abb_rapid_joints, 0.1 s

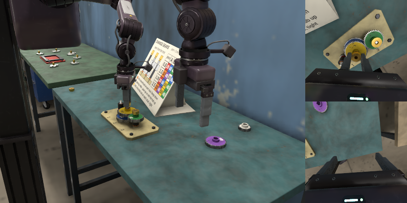R joints 9 112 -26 122 -65 10 117, 331 -438 1090, 0 0 -100, 0 -100 0, 110. L joints 82 11 -112 111 -70 -16 158, 300 1 952, 0 0 -100, -51 -86 0, 26. Torso joints 882. Base. Camera 15 -965 1362, 35 86 -38, 93 -38 0
T_ROB_R: MoveAbsJ [9.1,111.7,-25.6,121.6,-65.5,10.2,117.3], vmax, fine, tool0;
T_ROB_R: g_MoveTo 110.0;
T_ROB_L: MoveAbsJ [81.6,10.8,-112.3,110.5,-70.3,-16.1,157.6], vmax, fine, tool0;
T_ROB_L: g_MoveTo 26.5;
Set_torso [882.0];
Set_base [0.0,0.0,0.0];

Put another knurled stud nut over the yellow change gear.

T_ROB_R: MoveAbsJ [9.2,111.8,-25.8,121.6,-65.3,10.3,117.2], vmax, fine, tool0;
T_ROB_L: MoveAbsJ [83.1,9.7,-114.7,110.4,-67.7,-15.4,142.9], vmax, fine, tool0;
T_ROB_L: g_MoveTo 0.0;
